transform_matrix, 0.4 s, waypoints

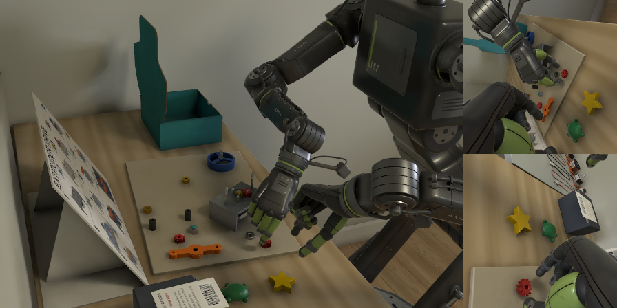R 431 152 843, 21 -17 -96, 62 79 -1, 19, tips 15 23 124, 15 71 126, 7 43 74, -10 40 66, -21 39 60. L 446 327 958, 53 -10 -84, 17 98 0, 25, tips 15 -19 124, 15 -74 125, 6 -44 75, -10 -40 66, -22 -39 60. Base. Camera 826 994 1529, -30 -83 -48, -95 32 5
right matrix: -0.757 0.619 0.207 0.431 0.594 0.785 -0.174 0.152 -0.270 -0.009 -0.963 0.843; gripper: 0.019; thumb: 0.015 0.023 0.124; index: 0.015 0.071 0.126; middle: 0.007 0.043 0.074; ring: -0.010 0.040 0.066; little: -0.021 0.039 0.060
left matrix: -0.830 0.173 0.530 0.446 0.144 0.985 -0.096 0.327 -0.539 -0.003 -0.842 0.958; gripper: 0.025; thumb: 0.015 -0.019 0.124; index: 0.015 -0.074 0.125; middle: 0.006 -0.044 0.075; ring: -0.010 -0.040 0.066; little: -0.022 -0.039 0.060
base: 0.000 0.000 0.000

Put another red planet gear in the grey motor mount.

right matrix: -0.764 0.613 0.201 0.431 0.590 0.790 -0.167 0.152 -0.261 -0.009 -0.965 0.825; index: 0.015 0.070 0.126; middle: 0.006 0.043 0.074; ring: -0.010 0.040 0.067
left index: 0.016 -0.074 0.125; ring: -0.010 -0.040 0.067; little: -0.021 -0.039 0.060
